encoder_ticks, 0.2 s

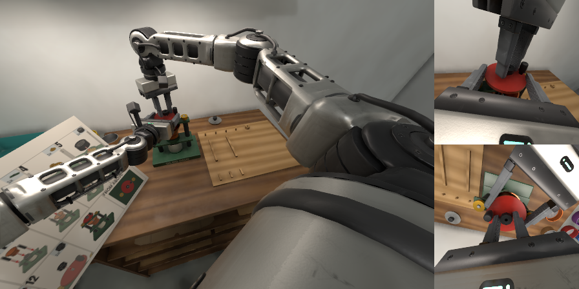R joints 97 34 -94 63 -85 92 -152, 568 -249 215, 0 1 -100, -1 100 1, 28. L joints 76 -5 -100 67 -18 -24 -77, 563 -243 199, 64 -75 -16, -76 -65 0, 81. Torso joints 405. Base. Head -44 44. Camera 98 -57 502, 52 -50 -69, -70 -72 0
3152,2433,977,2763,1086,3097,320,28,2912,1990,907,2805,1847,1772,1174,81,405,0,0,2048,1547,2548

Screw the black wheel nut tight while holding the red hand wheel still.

3152,2431,978,2760,1086,3097,320,28,2913,1988,900,2801,1856,1774,1173,60,404,0,0,2048,1548,2548
